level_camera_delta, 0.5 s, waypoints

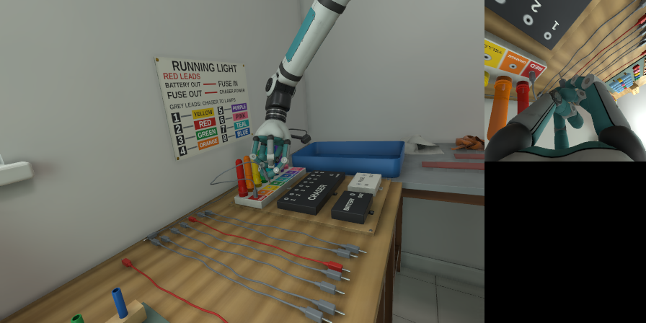R 43 196 615, -29 89 -35, -67 -45 -58, 18, tips 0 29 99, 11 -2 143, 6 -9 116, -5 -10 116, -11 -2 142. Base. Camera 319, -3 24 97, 99 13 0

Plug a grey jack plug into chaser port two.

R576544542502491516501t500499501i487502492m489498490r511499490l513500492 B500500500
